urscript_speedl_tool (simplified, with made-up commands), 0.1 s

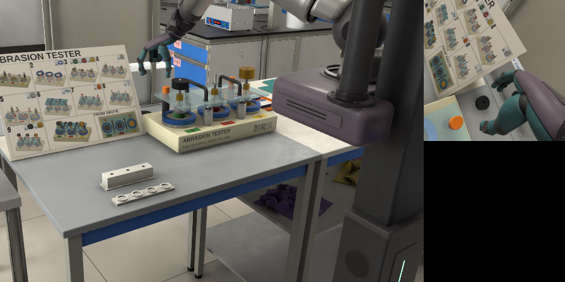R -162 397 1509, 1 100 -1, -96 1 27, 69, tips 15 5 125, 24 88 125, 6 89 125, -10 40 66, -21 39 60. Base. Camera 584, 2 39 92, 100 -6 0

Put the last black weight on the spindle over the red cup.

speedl(in_tool([-0.070, 0.119, 0.156, -0.06, -0.05, 0.66]), a=5)
rq_move(71)
set_thumb([0.000, 0.000, 0.000])
set_index([0.000, 0.000, 0.000])
set_middle([0.000, 0.000, 0.000])
set_ring([0.000, 0.000, 0.000])
set_little([0.000, 0.000, 0.000])
set_base([0.000, 0.000, 0.00])
